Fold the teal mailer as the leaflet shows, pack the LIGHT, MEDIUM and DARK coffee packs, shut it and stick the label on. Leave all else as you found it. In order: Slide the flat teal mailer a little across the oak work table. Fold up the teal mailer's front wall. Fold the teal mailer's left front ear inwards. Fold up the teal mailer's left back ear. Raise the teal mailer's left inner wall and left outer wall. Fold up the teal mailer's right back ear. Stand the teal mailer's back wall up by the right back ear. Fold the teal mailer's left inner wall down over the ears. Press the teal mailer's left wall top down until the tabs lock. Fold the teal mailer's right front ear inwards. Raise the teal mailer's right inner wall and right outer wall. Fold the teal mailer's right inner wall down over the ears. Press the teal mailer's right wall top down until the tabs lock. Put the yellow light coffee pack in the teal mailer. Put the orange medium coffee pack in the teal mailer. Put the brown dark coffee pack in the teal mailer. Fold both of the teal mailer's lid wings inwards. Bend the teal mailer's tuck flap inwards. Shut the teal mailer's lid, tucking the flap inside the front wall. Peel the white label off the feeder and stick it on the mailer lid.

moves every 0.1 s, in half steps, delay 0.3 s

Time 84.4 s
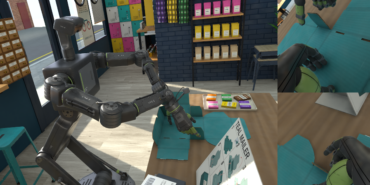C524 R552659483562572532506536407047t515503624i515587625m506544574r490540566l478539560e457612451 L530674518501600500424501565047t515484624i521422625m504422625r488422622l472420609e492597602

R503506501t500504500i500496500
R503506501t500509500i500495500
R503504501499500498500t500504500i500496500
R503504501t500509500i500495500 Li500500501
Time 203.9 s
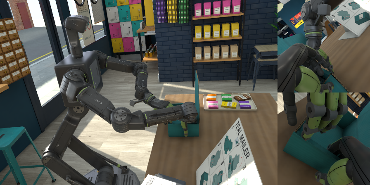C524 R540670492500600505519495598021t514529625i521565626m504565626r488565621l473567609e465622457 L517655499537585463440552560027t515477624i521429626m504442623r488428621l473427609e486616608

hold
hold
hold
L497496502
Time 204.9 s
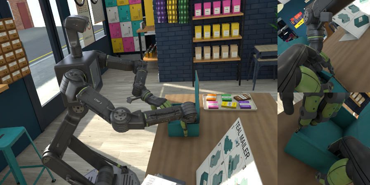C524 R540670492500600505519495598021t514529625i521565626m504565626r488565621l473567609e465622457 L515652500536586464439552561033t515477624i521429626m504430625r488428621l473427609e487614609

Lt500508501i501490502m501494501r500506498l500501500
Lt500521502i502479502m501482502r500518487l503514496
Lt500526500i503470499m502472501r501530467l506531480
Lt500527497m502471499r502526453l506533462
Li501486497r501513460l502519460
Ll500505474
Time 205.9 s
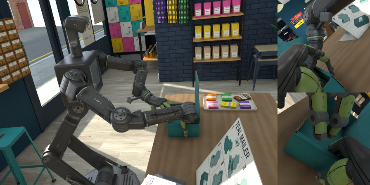C524 R540670492500600505519495598021t514529625i521565626m504565626r488565621l473567609e465622457 L515652500536586464439552561096t515511623i524396625m506394625r489460568l478461565e487614609

hold
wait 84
L495494508
Rt501498500i500502500m500502500r500502500l500502500 L484480534
R498492504t501496500i500504500m500503500r500504500l500504500 L474464564t500490502i500506501m500506500
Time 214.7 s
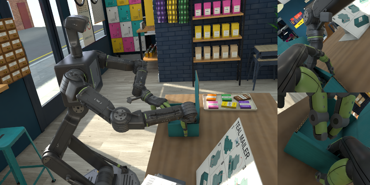C524 R540670492500600505519495598021t514529625i521565626m504565626r488565621l473567609e465622457 L515652500536586464439552561096t515512623i524395625m506394625r490460566l479461560e487614609

R498466504 L472464584504502502500t500489502i500512501m500512500e503468576
R497438502t500496500i500503500m500503500r500503500l500503500 L474472590508506505500m500512500e500458583
R494428499r500502500 L477482592510508508500t500494500m500511500e493458587
R492436498 L480492595511508510500t500496500i500499499m500505500e485458589
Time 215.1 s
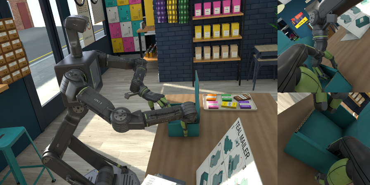C524 R540669492500600505519495598026t515527625i521567626m504567626r488568621l473570609e465622457 L511647509536586464439551561095t515508624i523400626m506397625r490460566l479461560e487613616

R488444496501510502500 L482496599513508509500t500496500i500502500m500504500e478456589
R483456496502522503500 L481500602513508509500i500501500m500501500e470456595
R479468492503530505500 L481504602513510509500t500490500i500505500m500505499r500500498l500500498e461456593
R475476490503534505500t500501500m500499500 L483502601511510507500t500497500i500499500m500502500r500499500l500500499e453460586
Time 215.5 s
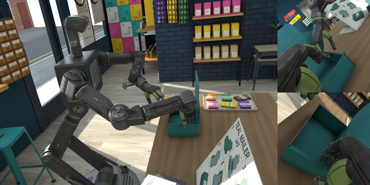C524 R539655492500600505520495598031t515524625i521569626m504570626r488570621l473571609e465617454 L506645529530590468440544567076t515499624i523407626m506409625r490460566l479461560e485604634

R471486488503536505500 L483502601511508507500t500490500i500504500m500505500r500500498l500500498e447456585
R471488488503536505500r500499500 L483502601511508510500t500504500i500500499m500498501r500500501l500500501
R468494487503536505500 L483506601511508510500
R469490489503536505500i500499500 L484502599513508509500i500499500m500497500
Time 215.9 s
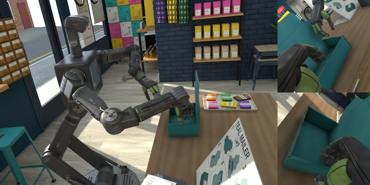C524 R535649490499600507542494591030t515524625i521569626m504569626r488570621l473571609e458617447 L502645550523594474443535575067t515492625i523409626m506412625r490460565l479461559e477595654

R468492487503536505500 L483504601513508509500
R468492487503536505500t500501500m500499500l500499500e455486469 L483504601513508509500
R468492487503536505500e456482471 L483504601513508509500e419484551
R469492489503536505500r500499500 L484502599513508509500e417512548
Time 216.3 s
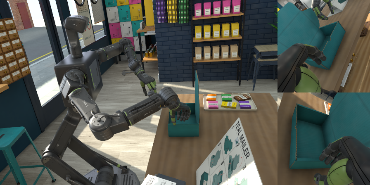C524 R528648486497599511567494574029t515525625i521568626m504569626r488569621l473571609e446617437 L497647575515597482446524581071t515496625i523410625m506411625r490460566l479461560e458584674

R469492489505536504500 L482506599513510509500e413532545
R470490486505536504500i500499500 L482504599513510509500e416534536
R470492486503536505500 L480504600513510509500
R470492486503536505500t500501500m500499500r500499500l500499500 L480502600513510509500
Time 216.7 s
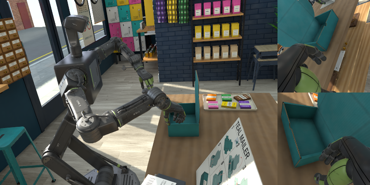C524 R522646484497599514583495556028t515526625i521568626m504568626r488569621l473571609e438614432 L494648593509599488449515585071t515496625i523410626m506411625r490460566l479461560e444583682

R470492486503536505500 L481502597513510509500
R468492487504536507500 L484504591511510507500
R468492487504536507500 L489502559508506505500
R470492486503534505500
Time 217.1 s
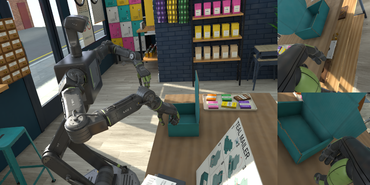C524 R516645481498598518595496532027t515526625i521567626m504567626r488568621l473570609e430610427 L490649615503600495454505589071t515496625i523410626m506411625r490460566l479461560e426590688

R482494490502522503500
hold
hold
hold
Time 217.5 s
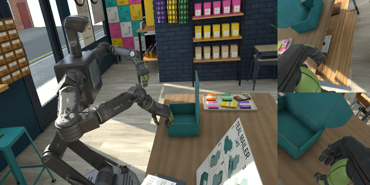C524 R510644478499598521600499507026t515527625i521567626m504567626r488567621l473570609e423606424 L488649625500600499457501591071t515496625i523411626m506411625r490460566l479461560e418592689

hold
hold
R496498500
R494496499 L499500498
hold
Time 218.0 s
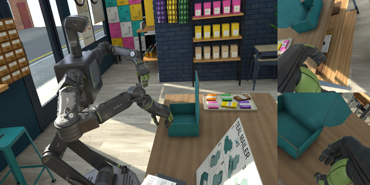C524 R510644478499598521600500506026t515527625i521567626m504567626r488567621l473570609e422605424 L488649625500600500457500591071t515496625i523411626m506411625r490460566l479461560e419592689

hold
L500498500
hold
B501502498
B502507490
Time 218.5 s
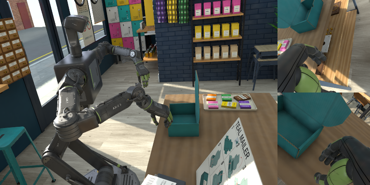C524 R509643478499598521600500506026t515527625i521567626m504567626r488567621l473570609e422605424 L488650625500600500457500591071t515496625i523411626m506411625r490460566l479461560e419592689

B505514479
R500498504 B508521468
B511528458
B513534449
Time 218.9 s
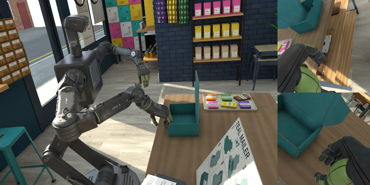C524 R508643477499598521600500504026t515527625i521567626m504567626r488567621l473570609e421605425 L490649624500600500459500591071t515496625i523411626m506411625r490460566l479461560e421592690

B516539441
B518543434
B519547428
B521549424
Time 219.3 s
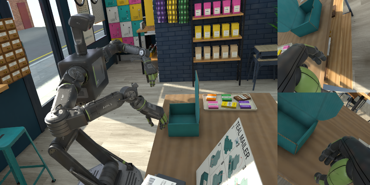C524 R503643476502598521600500491026t515527625i521567626m504567626r488567621l473570609e410605434 L504649624500600500472500596071t515496625i523411626m506411625r490460566l479461560e442592697

B522551421
B522552420
B522552420
B522550422
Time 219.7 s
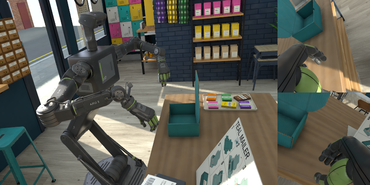C524 R493643475507598520595500469026t515527625i521567626m504567626r488567621l473570609e394605454 L527649619500600500493500600071t515496625i523411626m506411625r490460566l479461560e480592704

B520548426
B518545431
B517541437
B515536445
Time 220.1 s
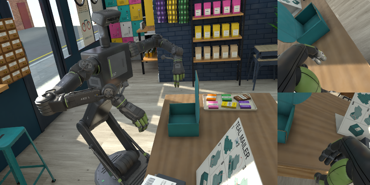C524 R483643476511598518585500447026t515527625i521567626m504567626r488567621l473570609e381605479 L550650609500600500517500599071t515496625i523411626m506411625r490460566l479461560e525592702

B512531454
B509524463
B507517473
B504510484
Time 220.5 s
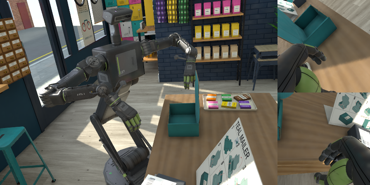C524 R476643479514598515574500433026t515527625i521567626m504567626r488567621l473570609e376605501 L565650597500600500535500594071t515496625i523411626m506411625r490460566l479461560e559592692

R496498500500500500500
hold
hold
hold
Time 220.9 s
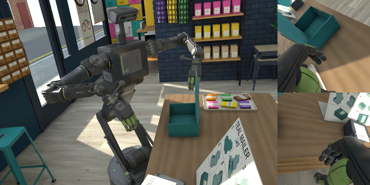C524 R473643480515598514569500428026t515527625i521567626m504567626r488567621l473570609e374605511 L570650591500600500541500591071t515496625i523411626m506411625r490460566l479461560e574592685

hold
L538506478
L575512453500502500500t500497500i500501500m500502500
L590516441t500501500i500499500m501500500
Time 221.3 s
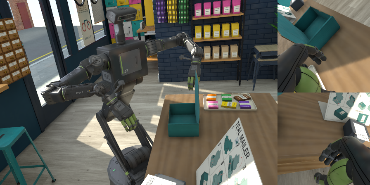C524 R472643480515598514569500428026t515527625i521567626m504567626r488567621l473570609e375605511 L570649591500600500541500591071t515496625i523411626m506411625r490460566l479461560e574592686

L588516440500502500500t500500499i501500500m500499500
L587514443499502498500t500501500m500499500
L588514445499502498500e527494415
L586514446499502498500e524498407
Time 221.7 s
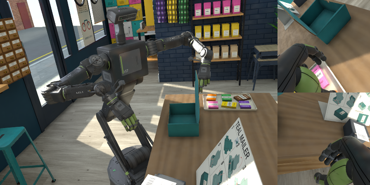C524 R473643480515598514569500428026t515527625i521567626m504567626r488567621l473570609e375605511 L585652582499600500542500591070t515495625i523410626m507411625r490460566l479461560e580589675

L588514445501502497500i499500500e518504404
L590514444501502497500
L583512448
L549508469
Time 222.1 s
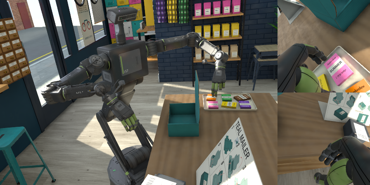C524 R473643480515598514569500428026t515527625i521567626m504567626r488567621l473570609e375605511 L604656569499600500544500590071t515496625i524411626m506411625r490460566l479461560e586588657

L518500491499500498500
hold
hold
hold
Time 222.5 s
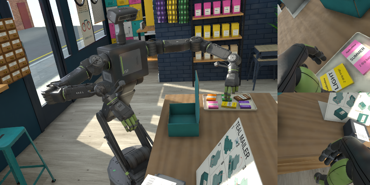C524 R473643479515598514569500428026t515527625i521567626m504567626r488567621l473570609e374605511 L619659560500600500545500589071t515496625i523411626m506411625r490460566l479461560e588592637

hold
L499532498
L499562494
L498560497
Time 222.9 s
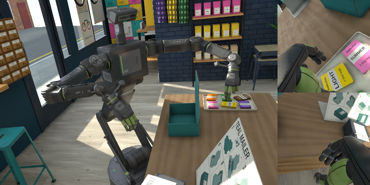C524 R473643480515598514569500428026t515527625i521567626m504567626r488567621l473570609e374605511 L619658560500600500545500589071t515496625i523411626m506411625r490460566l479461560e588592637

L499540498e499518479
L498530501
L498524501
L499514503
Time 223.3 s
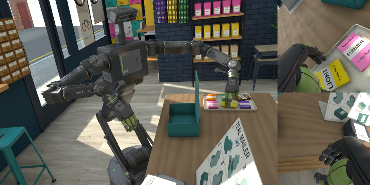C524 R473643480515598514569500428026t515527625i521567626m504567626r488567621l473570609e374605511 L619670559500600500545500589071t515496625i523411626m506411625r490460566l479461560e587598633

L498504501
hold
hold
Lt500496500i500504500m500505501
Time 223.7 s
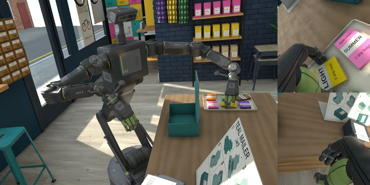C524 R472643480515598514569500428026t515527625i521567626m504567626r488567621l473570609e374605511 L619673559500600499545501590070t515496625i523411626m506411625r490460566l479461560e587599632

hold
Lm500505500
Lt500497500i500504500m500505500
Lt500496500i500504500m500505500
Lm500505500
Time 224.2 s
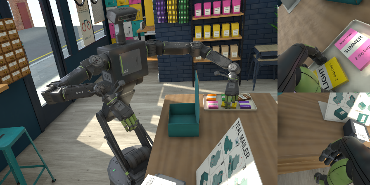C524 R472643480515598514569500428026t515527625i521567626m504567626r488567621l473570609e375605511 L618673559500600499545501589064t515493625i523414626m506414625r490460566l479461560e587600632

Lt500496500i500504500m500505500
Lt500496500i500505500m500505500
Lt500501500m499500500
Li500505500m500499500
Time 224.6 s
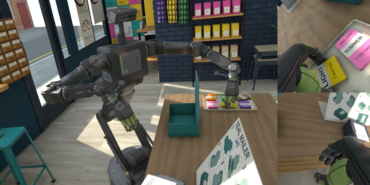C524 R472643480515598514569500428026t515527625i521567626m504567626r488567621l473570609e374605511 L618673559500600499545501590058t515490625i523416626m506418625r490460566l479461560e587600632

Lt500498500i500501500m500501500
Lt500492500i500502500m500504500r500500499l500500499
Lt500490499i500504499m500505499r500500497l501500497
hold
L500500504i500506499m500506499r500500497
L500494504r500500497l501499497
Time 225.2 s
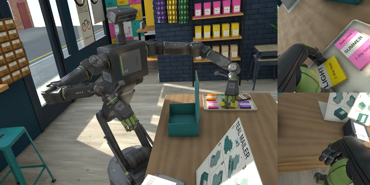C524 R472643480515598514569500428026t515527625i521567626m504567626r488567621l473570609e375605511 L618673559500600499544501590056t515489625i524418626m506419625r490460566l479461560e587600632

L500488504
L499484503t501491499i499504500r500500497
L497474502r500500497l500500498
L497456502
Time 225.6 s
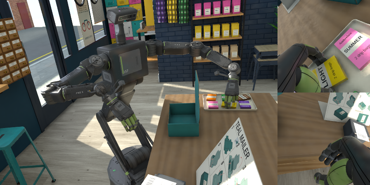C524 R473643480515598514569500428026t515527625i521567626m504567626r488567621l473570609e375605511 L619673559500600500545500590054t515488624i524420625m506420625r490460562l479461556e587599632

L498444501i500504500r500499497l500500498
L498442501
L500454500
L500476500t500491500r499499499l500499499
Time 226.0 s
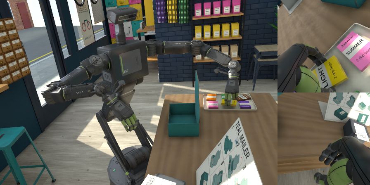C524 R473643480515598514569500428026t515527625i521567626m504567626r488567621l473570609e374605511 L619666559500600500545500589054t515488624i523419625m506420625r491460559l479460553e588595635

L498492501
hold
Lr500498499l500499499
hold
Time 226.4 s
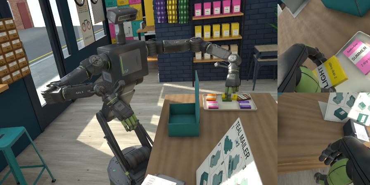C524 R472643480515598514569500428026t515527625i521567626m504567626r488567621l473570609e374605511 L619659559500600500545500589054t515488624i524420625m506420625r490459557l479460552e588593636

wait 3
Re500502500 L460496523e502482541
L423492543500502500500e498470584
L406490557
L406490554500504500500
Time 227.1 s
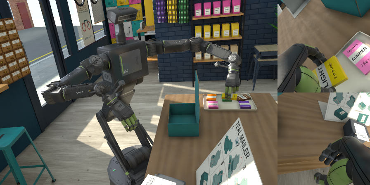C524 R473643480515598514569500428026t515527625i521567626m504567626r488567621l473570609e374605511 L619659559500600500545500589054t515488625i524420625m506420625r490457556l478458551e588593636

L407492551
L408492548
L407492544499502503500
L405490541499504503500
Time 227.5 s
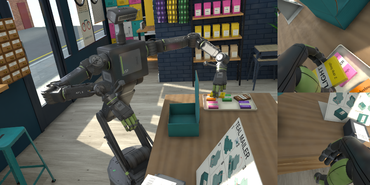C524 R472643480515598514569500428026t515527625i521567626m504567626r488567621l473570609e374605511 L601658569501600500546500589054t515488625i524420625m506420625r490457556l478458551e586588655

L404486532
L402486521e486496527
L403484504
L408482489
